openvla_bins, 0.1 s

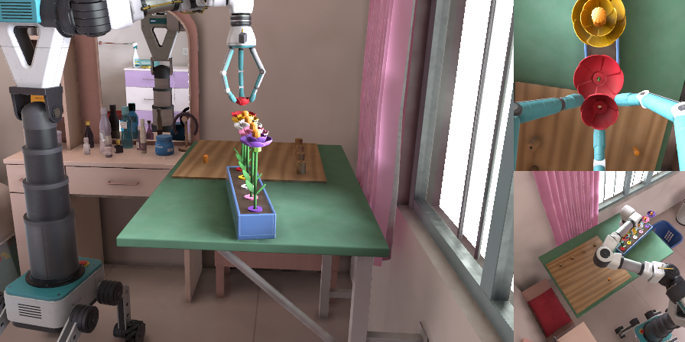R -43 -217 1433, 1 97 25, -91 -9 41, 43, tips 0 -28 199, 24 14 199, -24 14 200. Base. Camera 1253, 2 -96 -28

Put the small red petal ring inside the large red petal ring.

128 128 128 128 129 129 40 128 128 128 128 128 128 128 128 128 128 128 128
